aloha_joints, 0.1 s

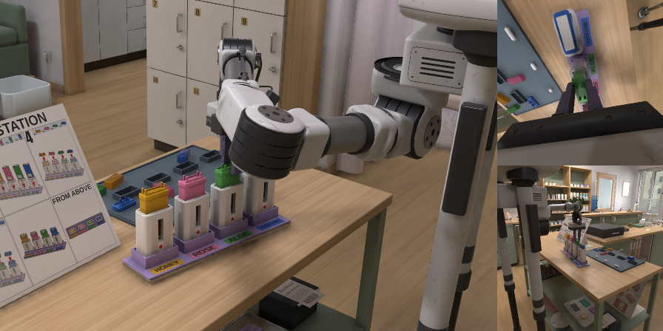R joints -75 97 77 136 -104 -94 50, 562 32 157, 1 0 -100, -92 38 -1, 21. Torso joints 667. Base. Camera 18 1185 702, 37 -84 -39, -91 -42 5
[-1.305, 1.693, 1.346, 2.382, -1.808, -1.635, 0.866, 0.19, 0.667, 0.000, 0.000, 0.000]

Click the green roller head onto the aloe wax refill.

[-1.301, 1.694, 1.348, 2.378, -1.812, -1.640, 0.865, 0.33, 0.666, 0.000, 0.000, 0.000]
